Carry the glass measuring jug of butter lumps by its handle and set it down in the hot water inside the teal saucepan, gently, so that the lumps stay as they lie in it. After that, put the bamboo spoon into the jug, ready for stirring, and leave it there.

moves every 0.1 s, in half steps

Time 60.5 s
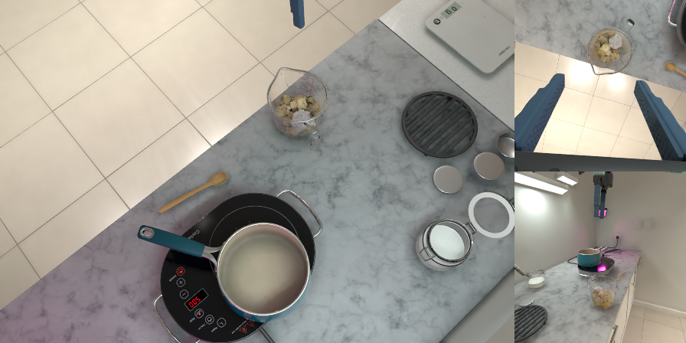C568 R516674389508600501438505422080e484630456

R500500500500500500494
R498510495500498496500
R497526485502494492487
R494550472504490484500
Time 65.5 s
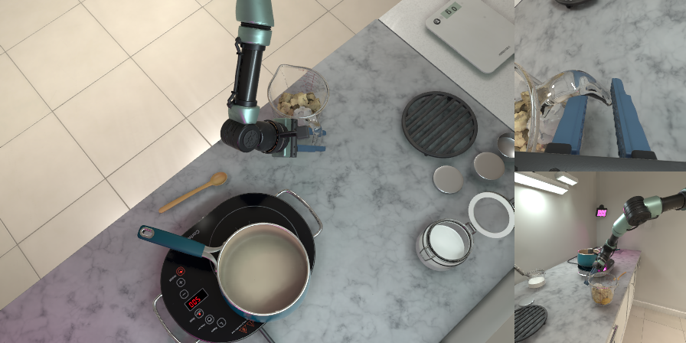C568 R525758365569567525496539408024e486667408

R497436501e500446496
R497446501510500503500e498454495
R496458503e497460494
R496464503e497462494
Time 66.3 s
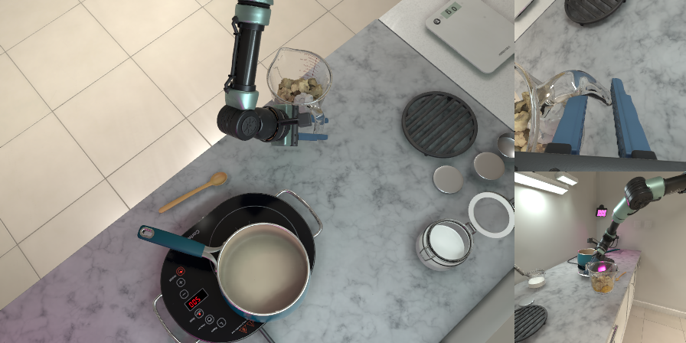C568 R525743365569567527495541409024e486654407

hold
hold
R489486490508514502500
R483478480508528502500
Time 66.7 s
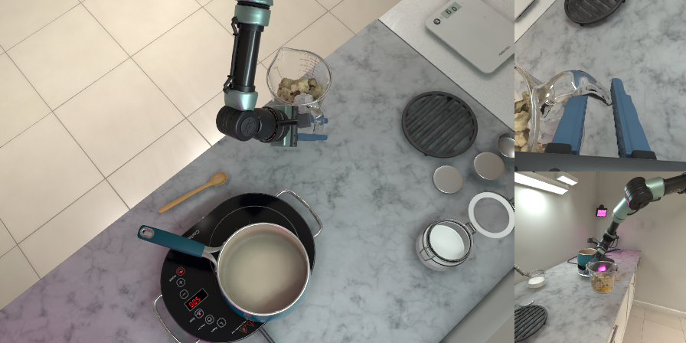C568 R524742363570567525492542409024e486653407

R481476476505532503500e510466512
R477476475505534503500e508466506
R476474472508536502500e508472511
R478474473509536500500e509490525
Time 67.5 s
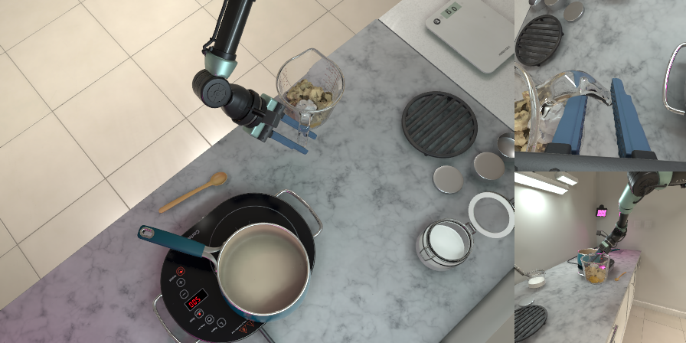C568 R515733351571568485445541427024e490643416

R475474474505536498500e503464506
R475474474505536498500e503468508
R475476474506536497500e507484522
R475476474506536497500e504488522
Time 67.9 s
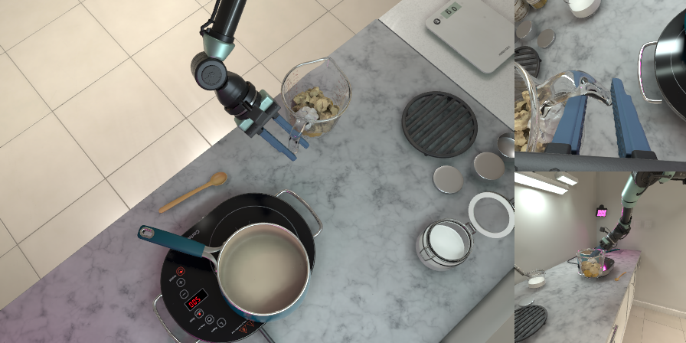C568 R510729345565568467429540443024e492638421

R474476473505536498500
R474474473506536497500e501464507
R473476474505536496500e499464502
R470480475505536496500e497472501
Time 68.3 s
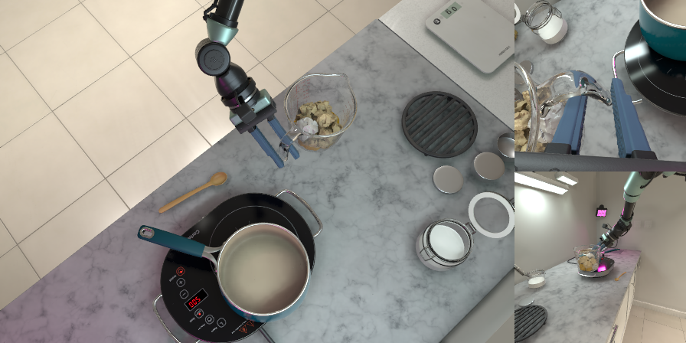C568 R504725338551569448414539468024e492633425

R472480476505536496500e497472501
R473476474505536496500e496470495
R473478474503536495500e496472495
R470480475503536495500e495476493
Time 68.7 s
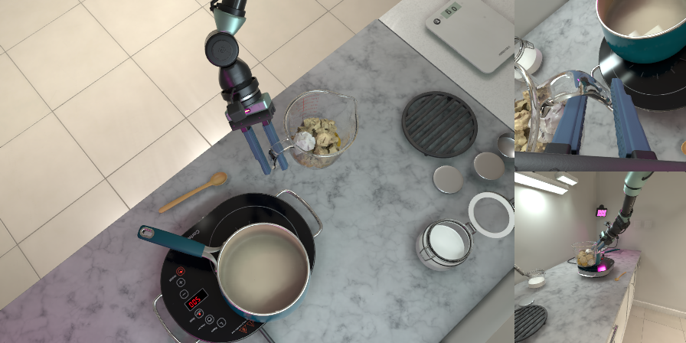C568 R497722332534569436408538493024e492629427

R472480476504534493500e495476488
R472480476501536494500e494480486
R470482475501536494500e495480488
R472482476501536494500e495486484
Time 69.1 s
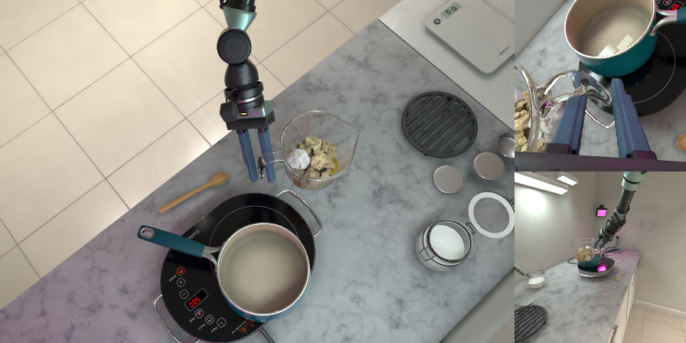C568 R491719326514569429409538519024e492625427

R470482475501536494500e495486484
R469484477501536494500e495492479
R469484477499536493500e496494482
R471484478497536492500e494500481
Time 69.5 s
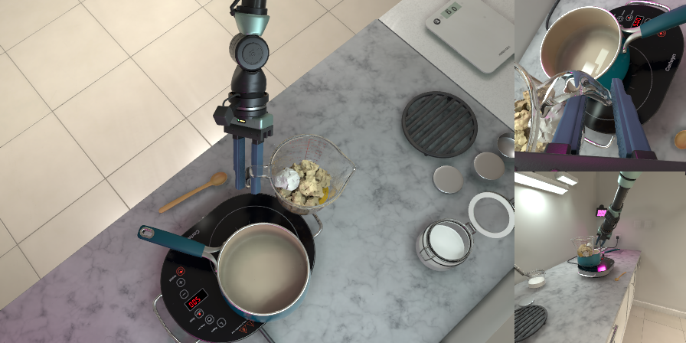C568 R484716320493569428417536543025e490623423

R471486478498536490500e500506482
R467486476499540493500e503522486
R471486473499542493500e504540497
R473480479505548494500e499528488
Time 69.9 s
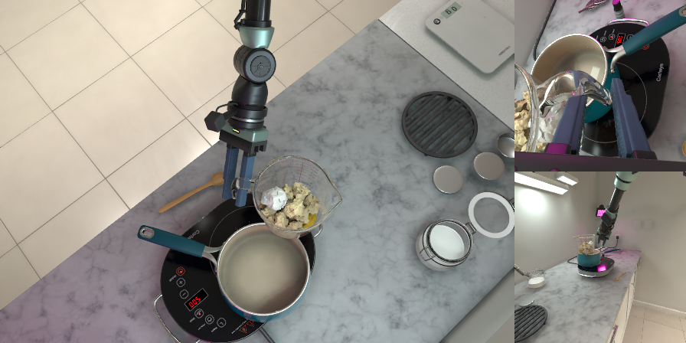C568 R477715314480565427427540556025e490624418

R465478481510556489500e495516470
R462496487510558485500e493522458
R470502484501548485500e491524452
R473498479492536489500e490518459
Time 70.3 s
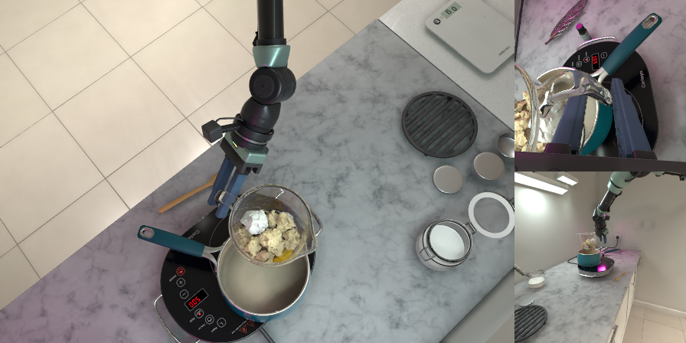C568 R469713310456568442454538580025e488629410

R478506482491530491500
R482518486494524495500
R491522491494514495500
R497522496492506494500
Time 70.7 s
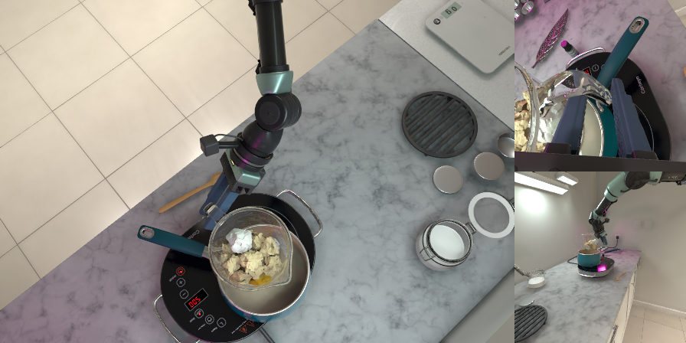C568 R465718306446568450470540587025e486636402

R502510501e500510496
Re499500497
hold
hold
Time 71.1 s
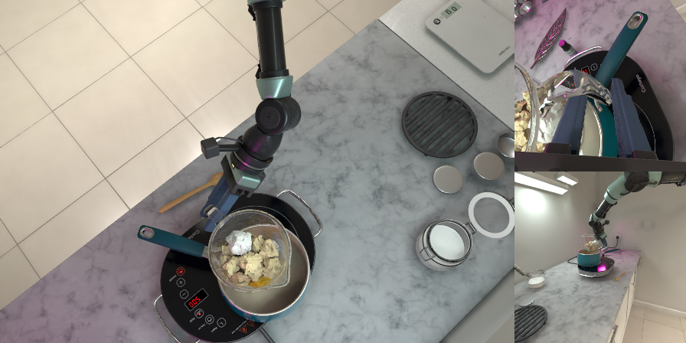C568 R465720306446568450471541586025e485638402

hold
R503494499493500496500
hold
hold
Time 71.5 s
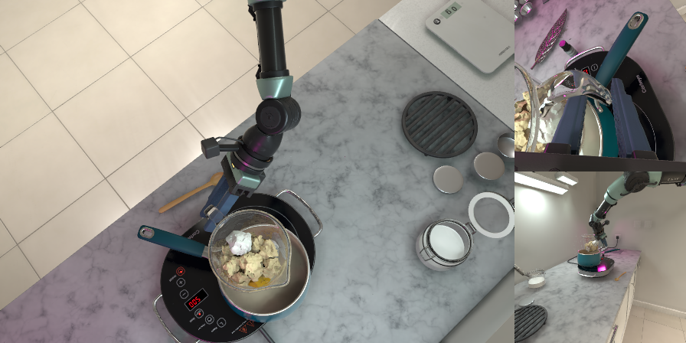C568 R465720306446567449471541586025e485638402

hold
hold
R505506503
R507520504493500496500
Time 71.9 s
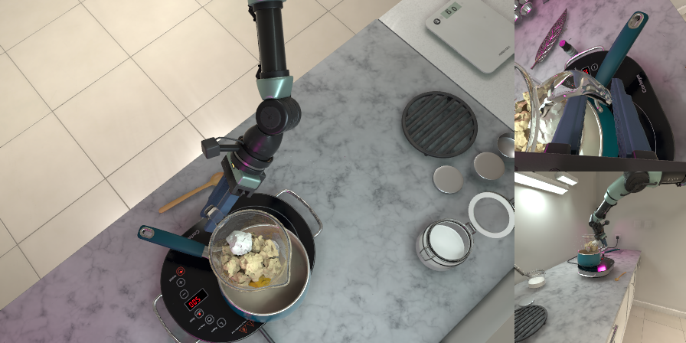C568 R465721306446567449471541586025e485639402

R509534505
R509540505495498497500
R505544503
R502544501496500498506
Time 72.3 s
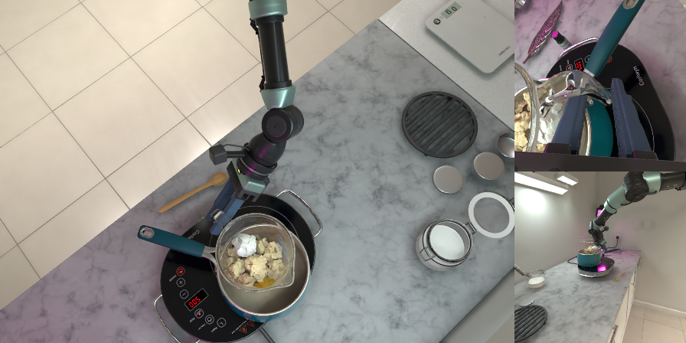C568 R466730307446566449470541586025e484648401

R502544501
R502542501497500496500e484536478
R503534499499500497500e483534480
R502528501e490534488
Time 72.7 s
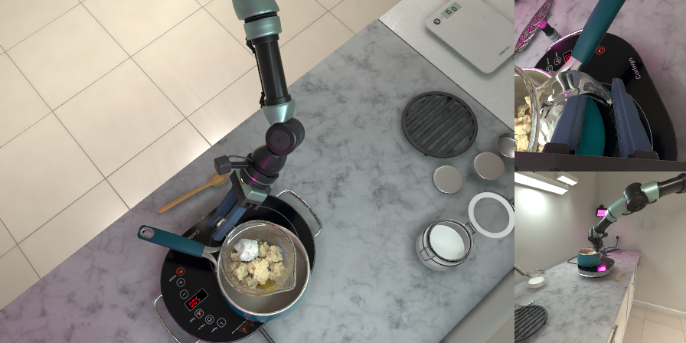C568 R466740307444566451470539587026e480656397

R501520503496498498500e498528495
R501512503e500518496
R501512503e499516493
R500512500499500497500e498514490
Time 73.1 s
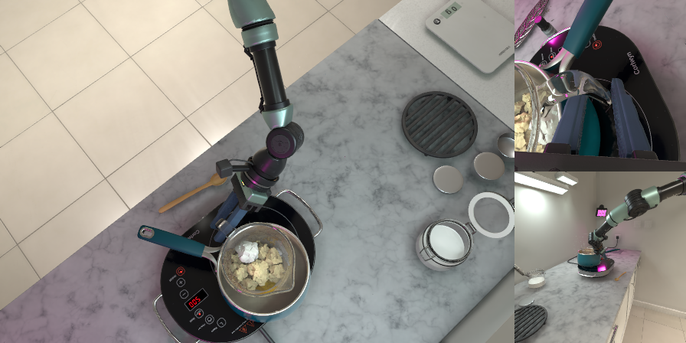C568 R466744307444566450469540586025e478660397

R500508500e502510492
R499502502499500497508e505506496
Re504504497
Re501506494
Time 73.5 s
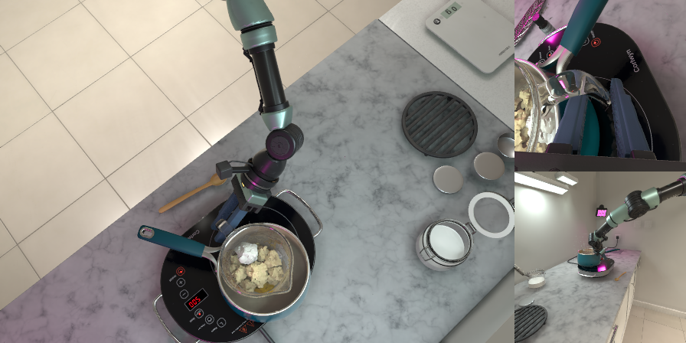C568 R466745307444566450470540587023e477661397

Re503504495
Re503504495
Re503504495
Re501504494
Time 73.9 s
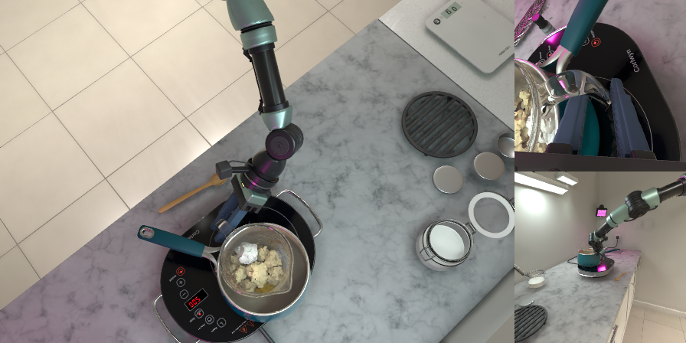C568 R466745307444566450470540587023e478661397

Re501504494
hold
hold
hold
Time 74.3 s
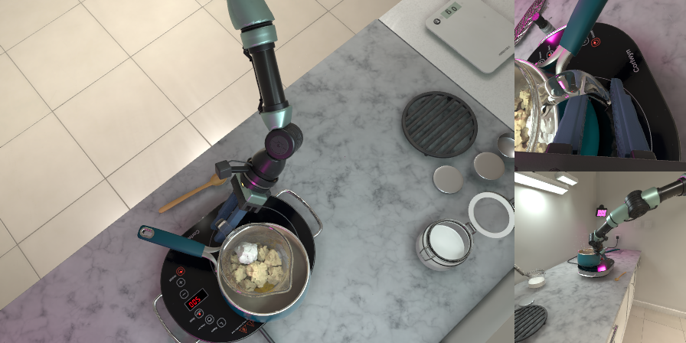C568 R466745307445567450470540587023e478661397

hold
hold
hold
R502496501496500495500
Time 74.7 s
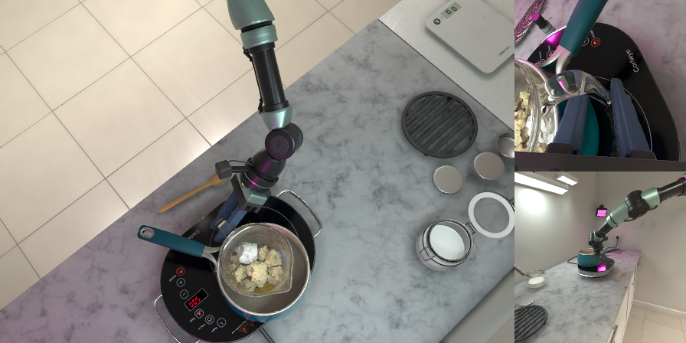C568 R466745307445567450470540587023e478661397

hold
hold
hold
hold
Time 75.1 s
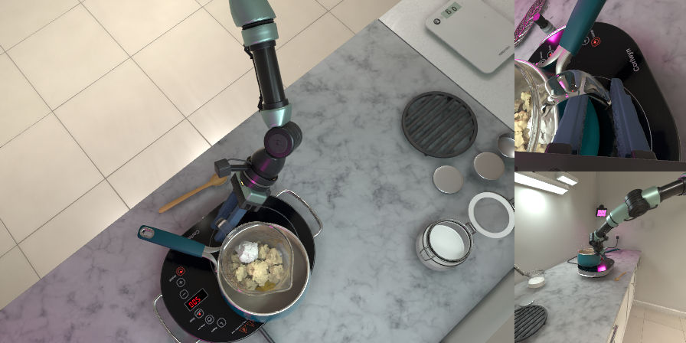C568 R467745308446567449470541586024e479660398

hold
R498502499503500504510
R500502500503500504505
hold
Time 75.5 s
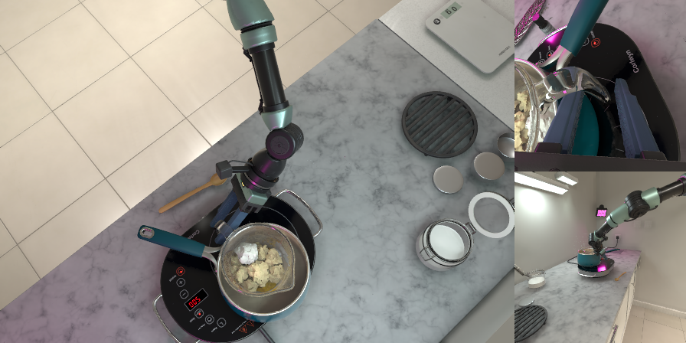C568 R466745307444566450469539587031e478661397

hold
hold
hold
hold
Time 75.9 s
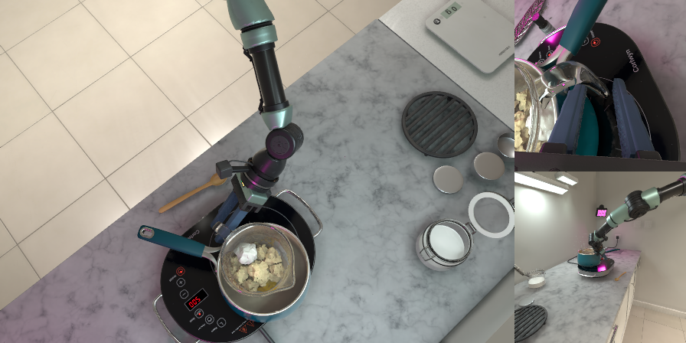C568 R466745307444566450470540587029e478661397

hold
hold
hold
R505498507502500501504
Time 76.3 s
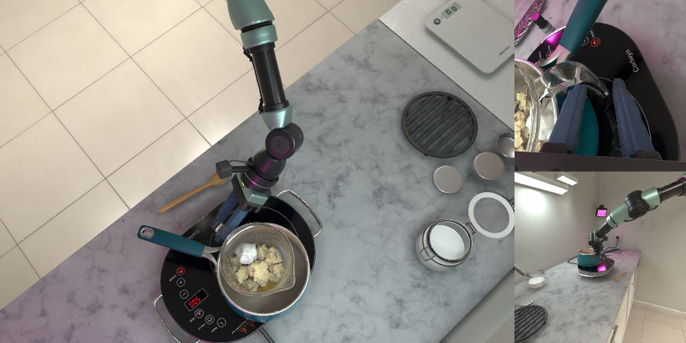C568 R466745307444566450470540587029e478661397

R513496514503500504500
R521484520503500504500
R525472525
R530464529
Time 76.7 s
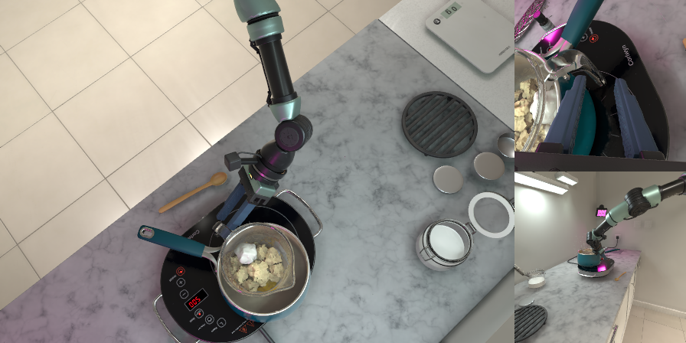C568 R471742312443566451469538587033e481659401

R526464532501500498500
R506472537508496493500
R480486539516492486497
R446512537527488478500
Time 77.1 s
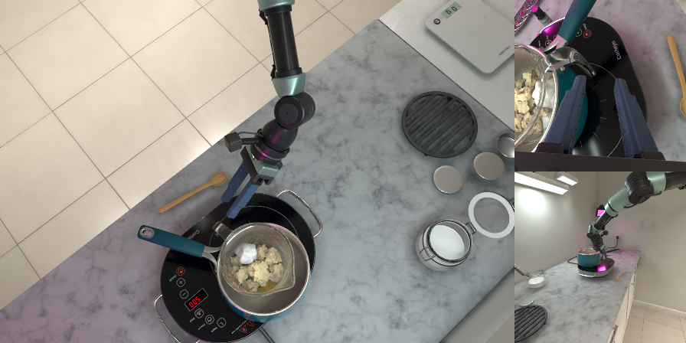C568 R472736319449572453468534588032e487647408

R422534533536484474500
R415540528538484475500e458416412
R421538526537484477500e438434402
R429532524534484479500e438460416
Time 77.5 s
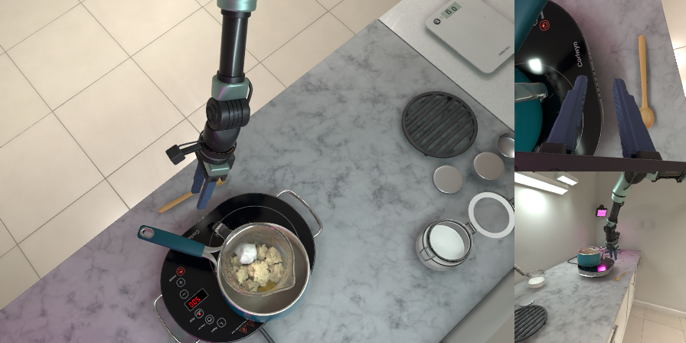C568 R455744326470591471462516591030e479628392

R440526520529486484500e448486436
R444524520526488484500e453498448
R447530520524488483500e452510450
R448546518524488483500e453534453
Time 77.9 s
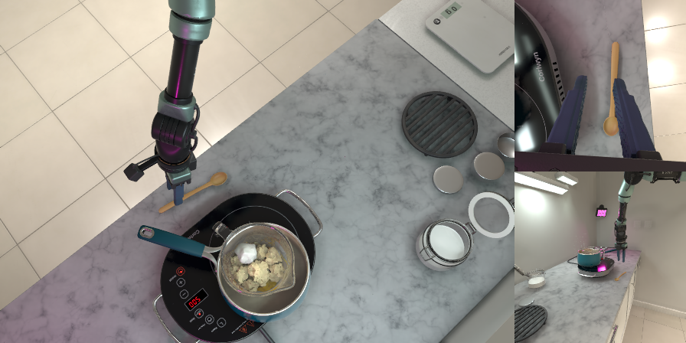C568 R443749330482597486456505590030e468627380

R457554513521490486500e464552465
R474546507511494492500e482550482
R490532502
R497516501e502522501
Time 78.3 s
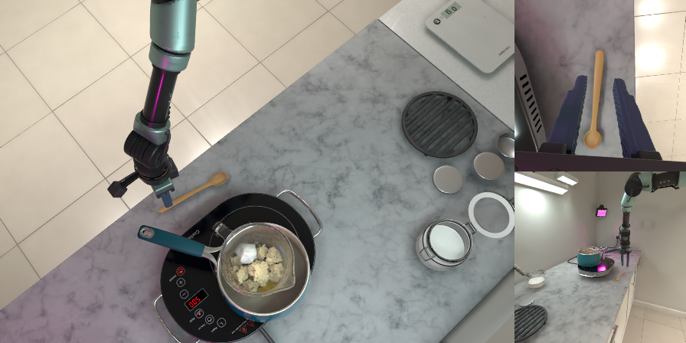C568 R435760333491600497451498587030e463637375

R500504500
hold
hold
hold
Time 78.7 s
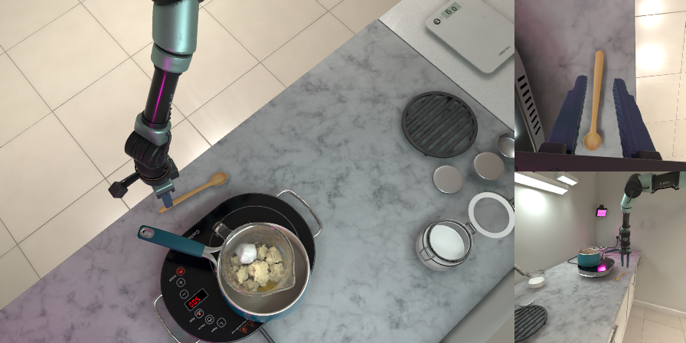C568 R435761333491600497451498587030e463638375

hold
hold
hold
hold
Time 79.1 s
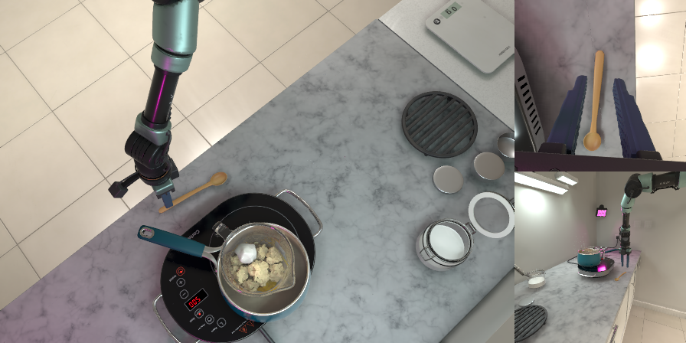C568 R435761333491600497451498587030e463638375

hold
hold
hold
hold
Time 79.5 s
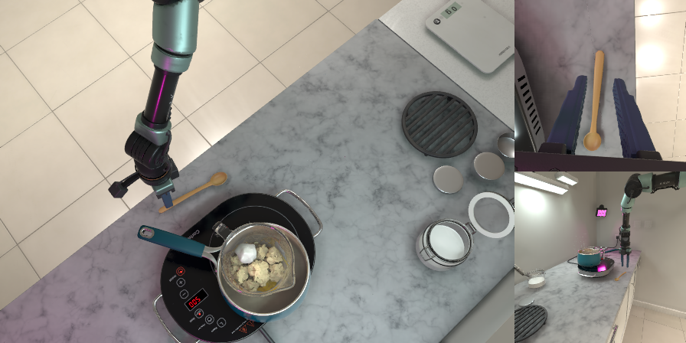C568 R435761333491600497451498587030e463638375

hold
R501516498e506522505
R499532497498500499500e509540509
R499542497e503550506
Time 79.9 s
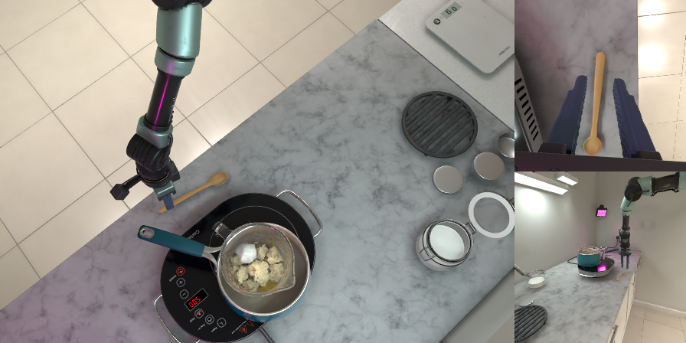C568 R435764332491600497451499587030e464643376

R499546497499498497500e497550505
R498538499e497542505
R498526499498500499500e501532507
R499520497e501524507
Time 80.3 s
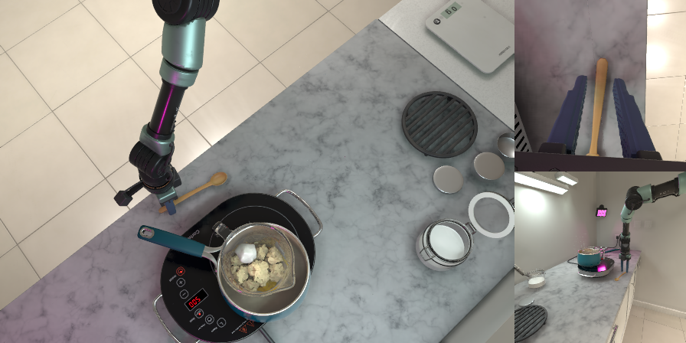C568 R435772332492600496451500587030e464652378

R498516499e501520507
R498510499e497512501
Re498502499
hold
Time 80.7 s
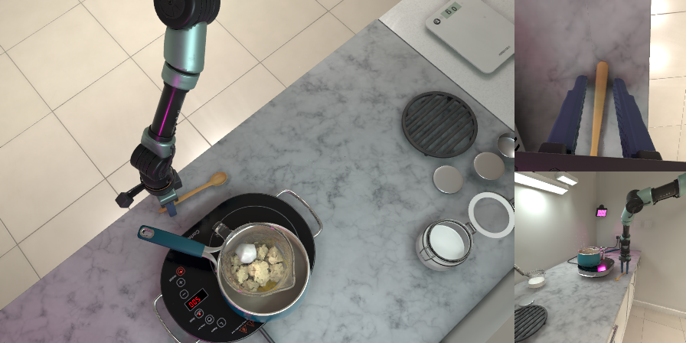C568 R435775332492600496451500587030e464655378

hold
hold
hold
R500500500
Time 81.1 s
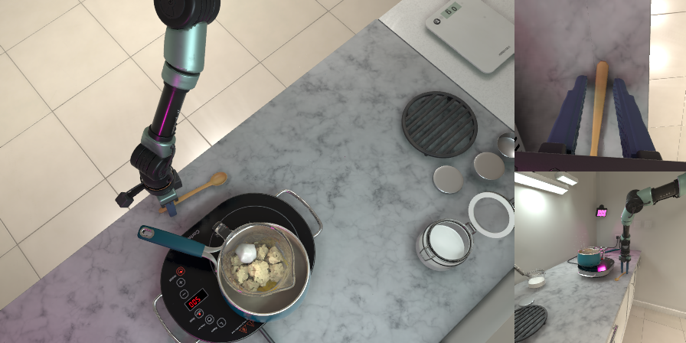C568 R435775332492600496451500587030e464655378

hold
hold
R500500500500500500479
hold
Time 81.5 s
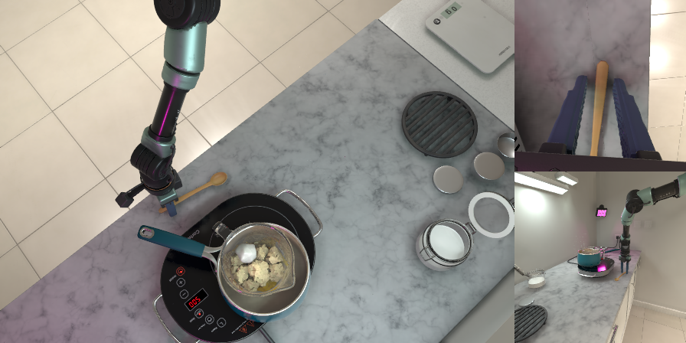C568 R435775332492600496451500587023e464655378

hold
hold
hold
hold
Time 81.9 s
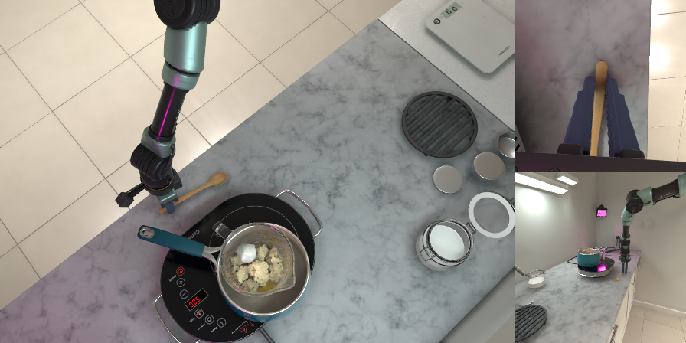C568 R435775332492600496451500587012e464655378

R500500500500500500490
hold
hold
hold
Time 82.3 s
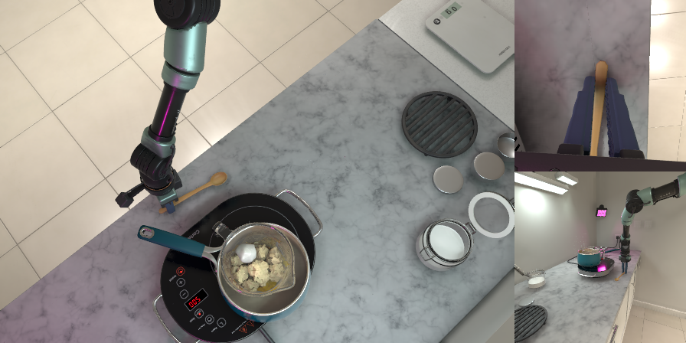C568 R435775332492600496451500587012e464655378

R500498500
R502482501e513492509
R502464501
R505448498499498502500
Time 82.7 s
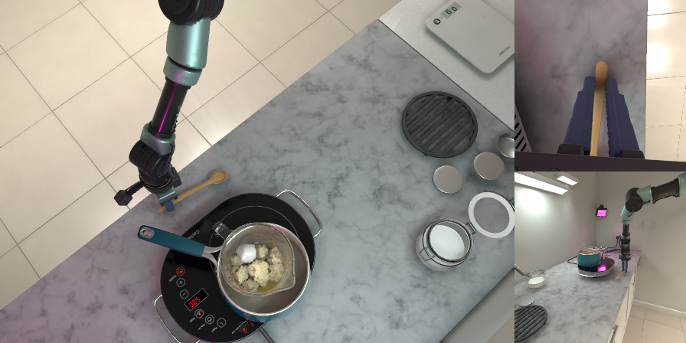C568 R435771332492600496451500587012e466653379

R507436495498496504500
R515424488495490509500
R521414477491484513500
R529404466487480520500
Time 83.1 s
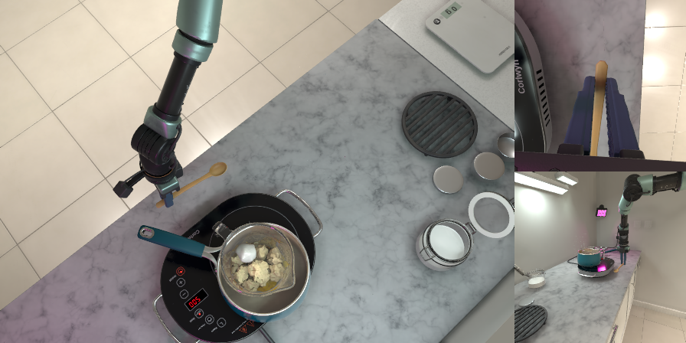C568 R438754329487599490444501583012e474642385

R534398457483476523500
R538396452481472524500
R540396449478470525500
R542398445476470524500
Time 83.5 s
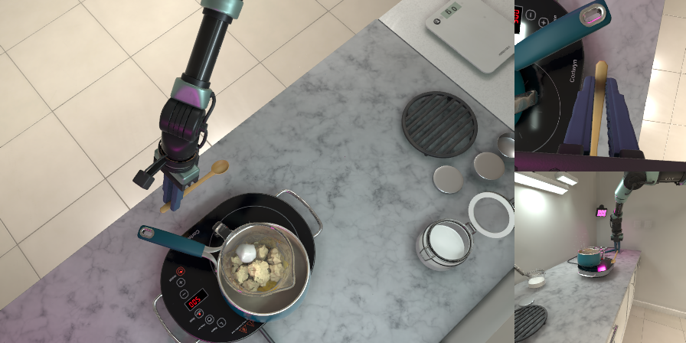C568 R446731318473592472428500570012e483634398

R546400443473468522500
R552402439468466522500
R554404436466464521500
R559412431463462519500
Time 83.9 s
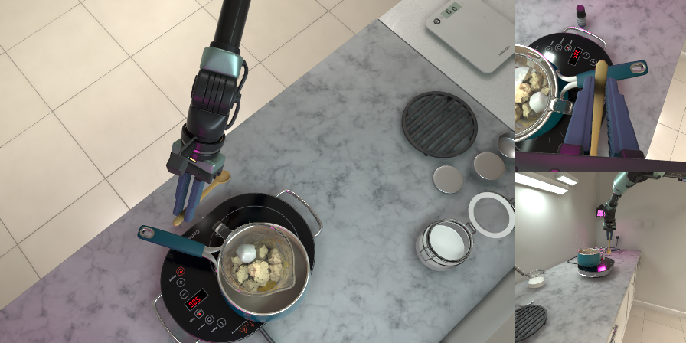C568 R457709305470578445413500548012e488632409

R564418430459460517500
R562432433460462515500
R556448441463466510500
R552458444464466508500e458406437
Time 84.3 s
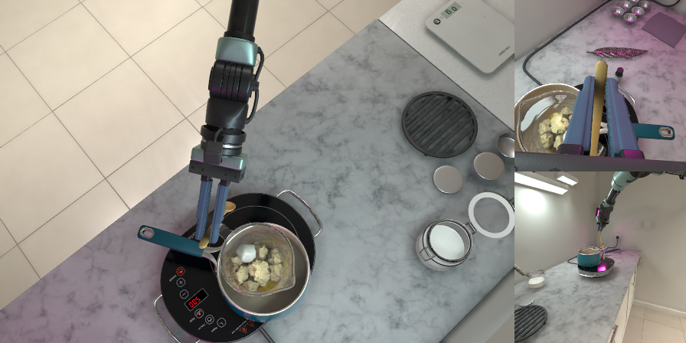C568 R470694290482555418402500522012e488627411

R557460442461466505500e450424427
R571462438460462499500e469486443
R571476438458462498500e490548459
R567488445461462497500e499582468
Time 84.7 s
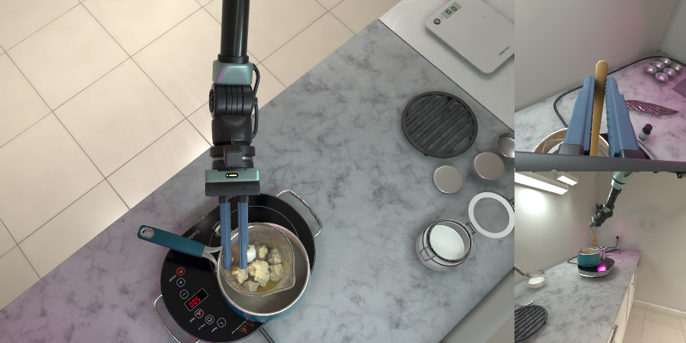C568 R484686277505527404400500495012e482623398

R551498459468470497500e499584477
R535502473480480496500e497564485
R514502487490490497500e497536492
hold
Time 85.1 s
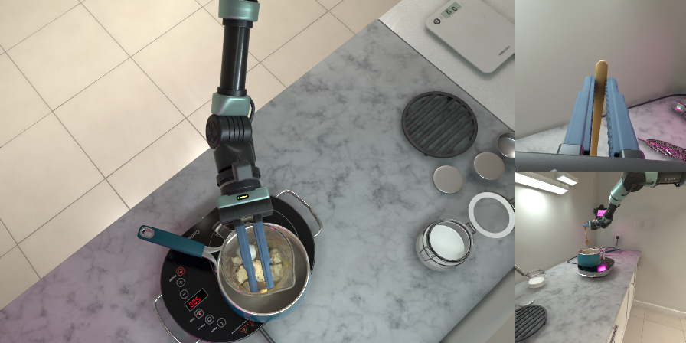C568 R492686271521510403402500479012e481636394

hold
hold
R500500500
hold
